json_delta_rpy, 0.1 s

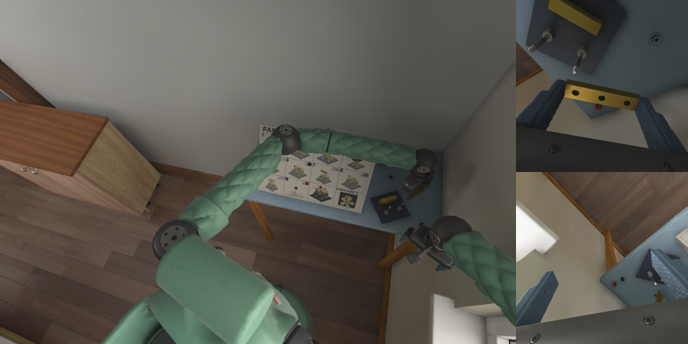R 547 -313 350, 0 0 -100, 11 99 0, 110. L 841 -213 138, -6 -20 -98, 94 -33 1, 83. Base. Camera 164 -168 1296, 27 41 -87, 65 -75 -15

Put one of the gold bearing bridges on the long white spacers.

{"left": {"position": {"x": -14.6, "y": 6.6, "z": 1.6}, "rotation": {"roll": 0.4, "pitch": 0.0, "yaw": -3.0}, "grip": 0.71}}
